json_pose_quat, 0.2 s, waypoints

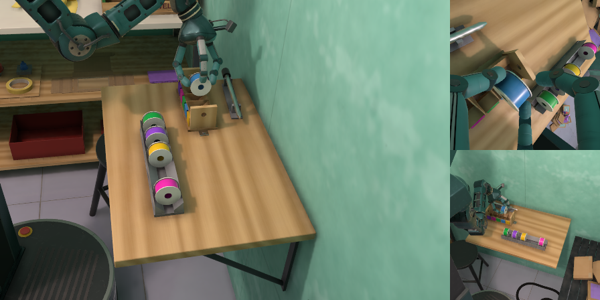R 512 137 966, 16 -60 -78, -74 -60 31, 49, tips 0 -37 152, 22 12 149, -31 18 152. Base. Camera 550 -903 1610, 3 77 -64, 100 3 8
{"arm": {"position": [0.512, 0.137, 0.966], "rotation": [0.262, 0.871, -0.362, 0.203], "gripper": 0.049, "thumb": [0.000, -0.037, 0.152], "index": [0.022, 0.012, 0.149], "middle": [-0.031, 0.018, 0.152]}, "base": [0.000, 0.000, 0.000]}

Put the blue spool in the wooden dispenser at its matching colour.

{"arm": {"position": [0.512, 0.137, 0.954], "rotation": [0.269, 0.868, -0.364, 0.203], "gripper": 0.034, "thumb": [0.000, -0.028, 0.150], "index": [0.021, 0.012, 0.149], "middle": [-0.022, 0.013, 0.150]}}
